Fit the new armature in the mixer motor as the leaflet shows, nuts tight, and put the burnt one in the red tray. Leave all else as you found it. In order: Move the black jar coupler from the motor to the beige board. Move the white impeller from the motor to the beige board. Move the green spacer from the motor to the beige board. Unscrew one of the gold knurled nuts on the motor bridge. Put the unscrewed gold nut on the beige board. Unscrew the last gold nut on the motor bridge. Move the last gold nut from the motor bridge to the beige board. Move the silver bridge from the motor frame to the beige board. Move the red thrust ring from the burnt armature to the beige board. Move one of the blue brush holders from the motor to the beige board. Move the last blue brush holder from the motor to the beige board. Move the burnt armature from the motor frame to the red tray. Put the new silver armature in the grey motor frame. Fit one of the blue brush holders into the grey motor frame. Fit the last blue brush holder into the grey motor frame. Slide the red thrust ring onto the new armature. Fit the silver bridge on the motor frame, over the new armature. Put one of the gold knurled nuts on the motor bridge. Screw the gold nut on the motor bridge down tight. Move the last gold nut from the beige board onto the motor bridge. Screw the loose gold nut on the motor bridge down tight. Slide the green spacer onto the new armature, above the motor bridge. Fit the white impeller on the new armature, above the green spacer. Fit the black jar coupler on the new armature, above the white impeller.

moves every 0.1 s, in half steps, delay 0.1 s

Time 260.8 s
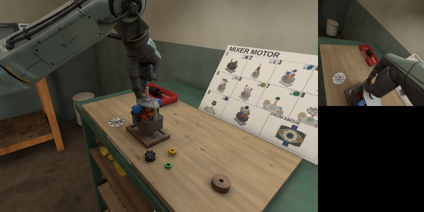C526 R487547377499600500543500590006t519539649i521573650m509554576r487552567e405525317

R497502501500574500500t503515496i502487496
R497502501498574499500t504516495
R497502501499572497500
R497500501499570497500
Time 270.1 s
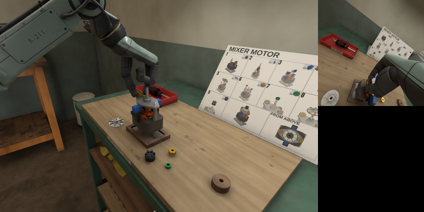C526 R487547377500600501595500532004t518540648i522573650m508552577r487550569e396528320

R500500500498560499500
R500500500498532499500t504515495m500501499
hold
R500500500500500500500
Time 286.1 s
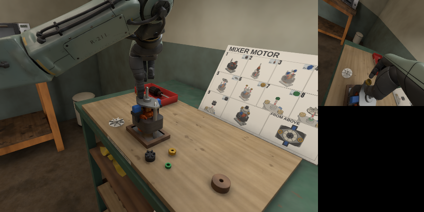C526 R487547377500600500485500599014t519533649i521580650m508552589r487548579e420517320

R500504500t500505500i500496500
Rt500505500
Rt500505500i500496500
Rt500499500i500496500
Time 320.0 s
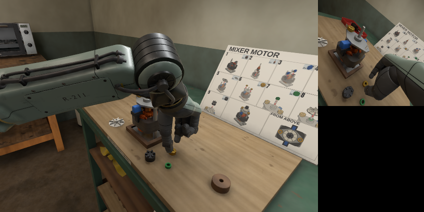C526 R512572345500600500553500585014t519533648i520579650m508553590r487549580e415522307

hold
hold
R498512499
R498522499
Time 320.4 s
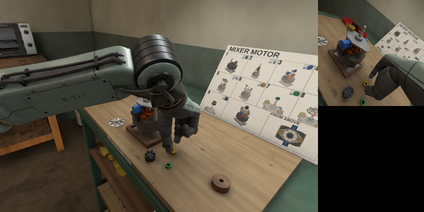C526 R512573345500600500553500585014t519533648i520579650m508553590r487549580e415522307

R498524499
R500520500
R500512500
hold
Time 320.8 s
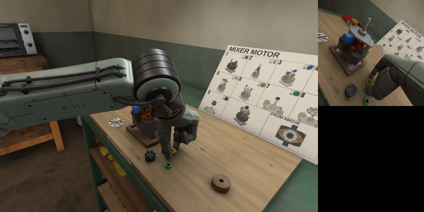C526 R511577345500600500553500585014t519533648i520579650m508553590r487549580e414523306

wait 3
Rt500503500i500498500
Rt500504500i500497500
Ri500497500
Rt500504500i500496500
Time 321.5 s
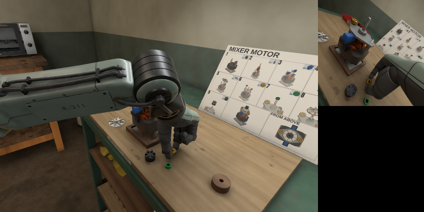C526 R511577345500600500553500585009t519536648i521577650m508553590r487549580e414523306

Ri500496500
Rt500504500
Rt501503499m500500499
Rt502510497i502490497m500500496r500500497
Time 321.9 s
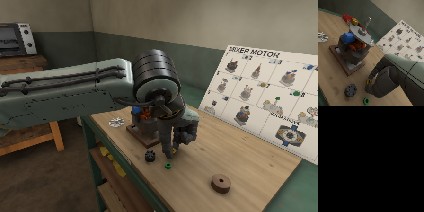C526 R511577345500600500553500585007t519538649i521575650m508553590r487549580e414523306

Rt502516494i503483494r500500496
Rt502517495i503483494m500500496
R500492500t502517495i503483494m500500496r500500497
R500476500500498500500m500500496r500500497
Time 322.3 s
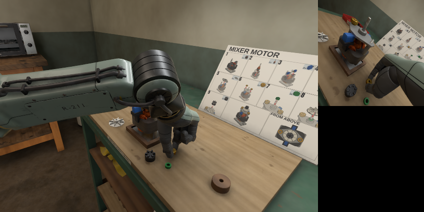C526 R511576345500600500553500585004t518540648i522573650m508553584r487549575e414523306

R500464500500492500500m500500496r500500497
R499458502500484500500t504517495m500500496r500501497
R499452504500478500500m500500496r500501497
R496446505500472500500
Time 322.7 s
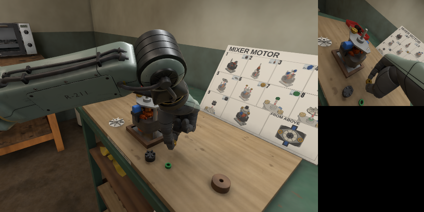C526 R511567346501600500544500590004t518540648i522573650m508553579r487549571e417521306

R492444510501468503500m500501497r500501497
R492444512499466502500
R488446515499466502500
R485448520499466502500t505517495r500501498
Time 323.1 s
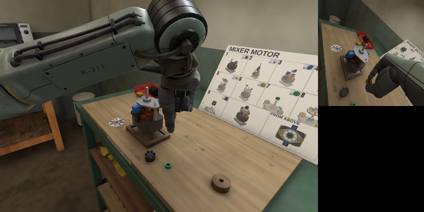C526 R509555348501600500520500598004t518540648i522573650m508554576r487550568e425517308

R483452524499466502500
R479454529501466503500
R476460532502468501500
R476468534500470500500
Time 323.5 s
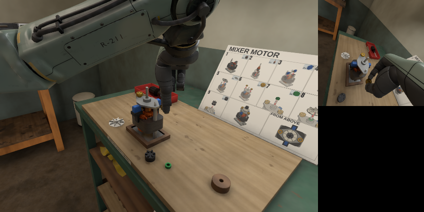C526 R504545354501600500494500600004t519540648i522573650m508554576r487551567e430513311

R476476534499474502500
R476490532499480502500
R483500524499488502500
R492508512
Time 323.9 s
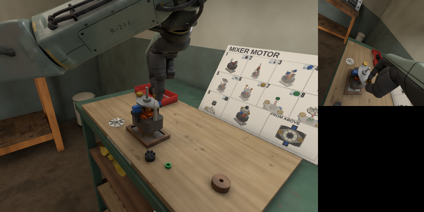C526 R500542361500600500478501598004t519540648i522573650m508554576r487551567e431511315

R497510503
R498506499502500501500
hold
hold
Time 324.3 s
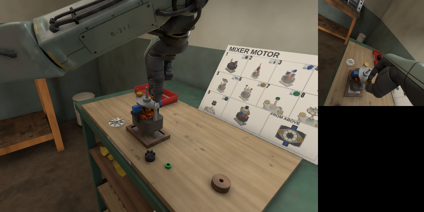C526 R499543362500600500478500598004t519540648i522573650m508554576r487551567e431511315

R502502501
R502506501
R502508501
R500510500
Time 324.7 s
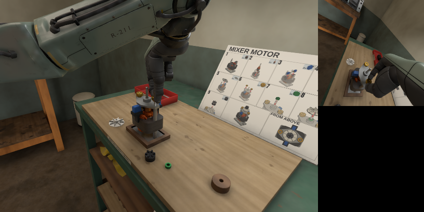C526 R500545362500600500478500598004t519540648i522573650m508554576r487551567e431511315

R500512500
R500512500
hold
R500502500
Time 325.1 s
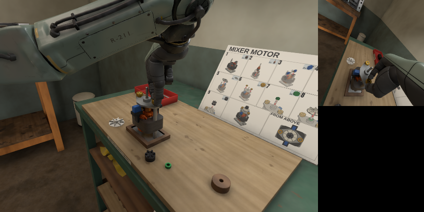C526 R499547362500600500478500598004t520540648i522573650m508554576r487551567e430512315

hold
hold
R500500500500530500500t504516495i501485495
R500500500500562500500
R498500499500576500500t504515495i501486495
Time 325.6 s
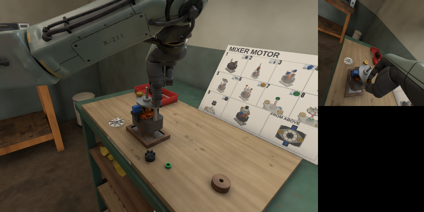C526 R500547362499600500501500600005t521540648i521573649m508554576r487551567e425516313

R498502499499582497500i502487496
R500502500499580497500
R500502500500576500500t503514496
R500502500500574500500
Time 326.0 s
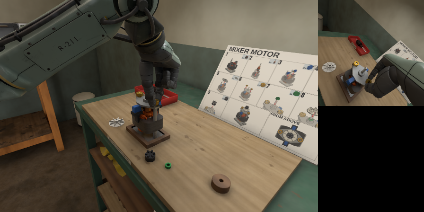C526 R499547361499600500559500581005t521540648i521573649m508554576r487551567e410524312

R498502499501574498500
R498502499499572497500
R500502500498570499500
R500502500498570499500
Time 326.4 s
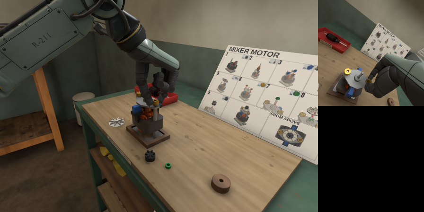C526 R499547361500600501593500537005t521539648i521573649m508554576r487551567e402527315

R498502499498572499500
R498502499498572499500
R499502502497572501500
R499502502497568501500
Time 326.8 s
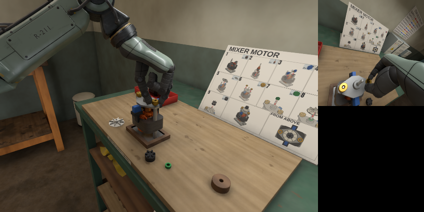C526 R499547361500600501598500483005t521539648i521573649m508554576r487551567e401526321

R500502500498544499500
hold
hold
R500502500499504502500t502512497i501490497
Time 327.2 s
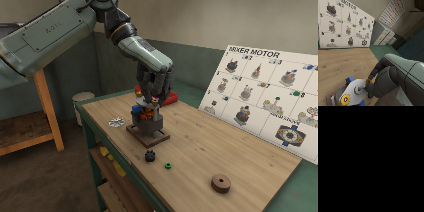C526 R499547361501600501593499464005t521539648i521573649m508554576r487551567e403525324

R500502500499506502500t500504499i500496499
R500502500499504502500t500499500i500501500
R500500500499498502500
R501500498500470500500i500501500
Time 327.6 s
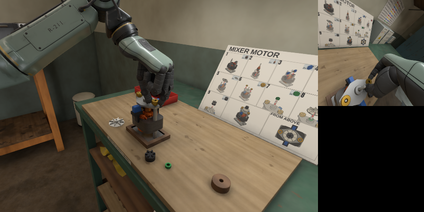C526 R499547361500600500592500462007t520538649i521574650m508554576r487551567e404524325

R501500498500440500500t500499500
R501500498500428500500t500498500i500502500
R502500501501426498500t500497500i500503500
R502500501503428499500
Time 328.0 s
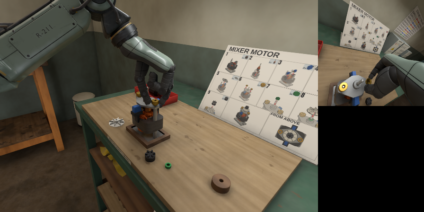C526 R499547361500600499599500511011t520536649i521576650m508554576r487551567e401527318

R500498500502428501500t500498500m500499503r500499504
R500498500502426501500t499499500m500499508r500498506
R502498501503426499500t499499500i499501500m500498509r500499506
R502498501503426499500m499500506r500499507
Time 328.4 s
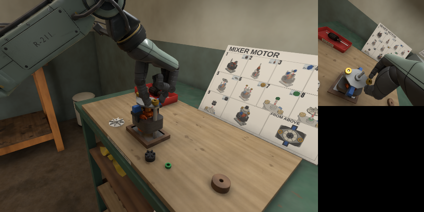C526 R499547361500600500578500563013t520534649i521578650m509552583r487550572e405526313

R500500500502426501500m499501504r500499506
R502498501501424503500m500500503r500499505
R502498501499418502500m500500503
R502498501502416501500
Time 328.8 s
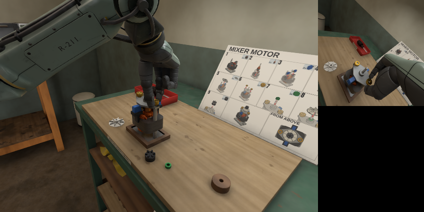C526 R499547361500600499529501596013t520533649i520579650m508552588r487548579e417521313

R500498500502420501500m500500502r500500501
R500498500502428501500
R500498500499454502500
R500498500499484502500
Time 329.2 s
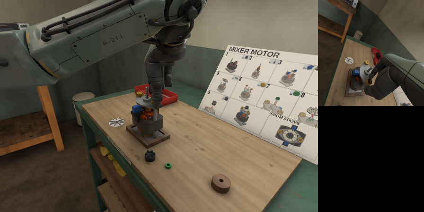C526 R499547361500600500479500598013t520533649i520579650m508552589r487548580e430512314

hold
hold
hold
hold
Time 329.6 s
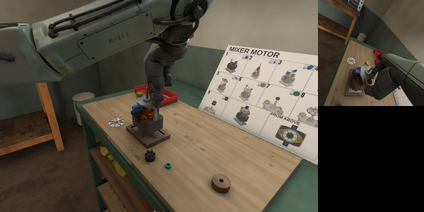C526 R499547361500600500478500598013t520533649i520579650m508552589r487548580e430512315

Rt500503500i500498500
R499502502t500505500i501496500
hold
Rt500504500i501496500
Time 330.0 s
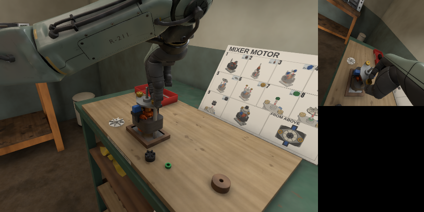C526 R499547362500600500478500598008t520537649i521576650m508552589r487548580e430512315

Rt500504500i500496500
R500500500500504500500t500499500i500496500
R500502500500530500500t500502499i500498499
R501502498500560500500t500508498i501493498m500500498r500500498
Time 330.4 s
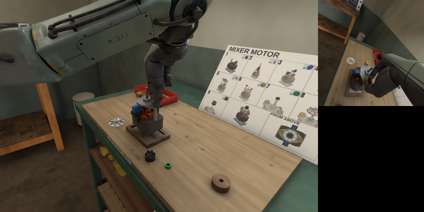C526 R499547362500600500488500599006t520537649i521573650m508552589r487548580e428514314

R501500498500576500500t501515496i502489496m500499496r500500496
R501500498501582498500t502516496i502487496
R500500500501580498500i502486496m500500496r500500496
R500500500500576500500m500500496r500500497
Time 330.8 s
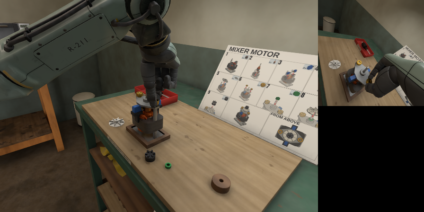C526 R499547361499600500547500588003t519540649i522573650m508551585r487549575e413523312

R500500500498574499500m500500496r500500497
R500500500499572497500i502486495m500500496r500501497
R498500499499570497500
R500500500498570499500t502515495m500500496r500501497
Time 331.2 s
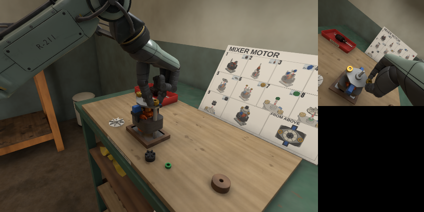C526 R499547361500600500587500549004t519540649i522573650m508552580r487549572e403527314

R500500500500570500500
R500500500500572500500m500501497r500501497
R500500500498572499500
R500500500498570499500
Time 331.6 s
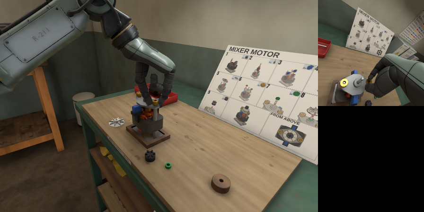C526 R499547361500600501600500496004t520540648i522573650m508553577r487550568e401527319

R500500500498568499500m500502499r500501499
R500500500498544499500
hold
R501498498499502502500
